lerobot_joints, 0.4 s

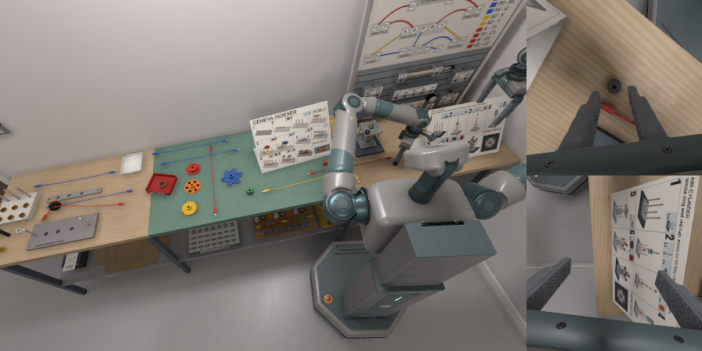R joints 141 65 -112 99 -65 111 -56, 487 -465 345, 0 0 -100, 100 1 0, 128. L joints 106 -8 -105 92 -74 73 -31, 480 -181 72, 0 0 -100, -80 60 0, 42. Torso joints 603. Base. Camera -381 449 1192, 58 6 -82, -1 -100 -8
{"right_j1.pos": 140.9, "right_j2.pos": 64.9, "right_j3.pos": -112.0, "right_j4.pos": 99.2, "right_j5.pos": -65.2, "right_j6.pos": 110.9, "right_j7.pos": -55.6, "right_grip.pos": 100, "left_j1.pos": 105.5, "left_j2.pos": -8.2, "left_j3.pos": -104.9, "left_j4.pos": 91.6, "left_j5.pos": -74.5, "left_j6.pos": 73.0, "left_j7.pos": -31.2, "left_grip.pos": 33, "t1.pos": 603.4, "forward.pos": 0.0, "left.pos": 0.0, "turn_left.pos": 0.0}

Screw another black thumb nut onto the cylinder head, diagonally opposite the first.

{"right_j1.pos": 140.9, "right_j2.pos": 64.9, "right_j3.pos": -112.0, "right_j4.pos": 99.2, "right_j5.pos": -65.3, "right_j6.pos": 110.9, "right_j7.pos": -55.6, "right_grip.pos": 100, "left_j1.pos": 102.3, "left_j2.pos": -9.3, "left_j3.pos": -108.9, "left_j4.pos": 91.2, "left_j5.pos": -77.4, "left_j6.pos": 69.3, "left_j7.pos": -30.5, "left_grip.pos": 29, "t1.pos": 603.6, "forward.pos": 0.0, "left.pos": -0.2, "turn_left.pos": 0.0}
